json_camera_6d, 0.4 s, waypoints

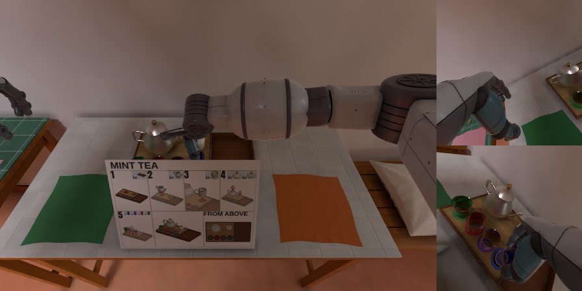R -82 45 765, 10 81 58, -31 -53 79, 47, tips 21 24 153, 30 91 154, 6 93 155. L -537 -65 565, 1 67 74, 13 74 -66, 70, tips 22 -13 154, 30 -103 154, 6 -103 154. Base. Head 0 49. Camera 724, 0 -66 -75
{"right": {"position": [-0.082, 0.045, 0.765], "rotation": [-0.947, 0.256, -0.196, -0.307, -0.528, 0.792], "gripper": 0.047, "thumb": [0.021, 0.024, 0.153], "index": [0.030, 0.091, 0.154], "middle": [0.006, 0.093, 0.155]}, "left": {"position": [-0.537, -0.065, 0.565], "rotation": [0.992, -0.100, 0.083, 0.130, 0.737, -0.663], "gripper": 0.070, "thumb": [0.022, -0.013, 0.154], "index": [0.030, -0.103, 0.154], "middle": [0.006, -0.103, 0.154]}, "base": [0.000, 0.000, 0.000], "head": [-0.001, 0.849]}

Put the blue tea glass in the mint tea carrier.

{"right": {"position": [-0.083, 0.051, 0.772], "rotation": [-0.948, 0.259, -0.186, -0.299, -0.527, 0.795], "gripper": 0.032, "thumb": [0.023, 0.045, 0.149], "index": [0.029, 0.076, 0.151], "middle": [0.007, 0.083, 0.152]}, "left": {"position": [-0.537, -0.065, 0.565], "rotation": [0.992, -0.100, 0.082, 0.130, 0.737, -0.663], "gripper": 0.070, "thumb": [0.022, -0.012, 0.154], "index": [0.030, -0.102, 0.154], "middle": [0.006, -0.104, 0.154]}, "base": [0.000, 0.000, 0.000], "head": [-0.001, 0.849]}
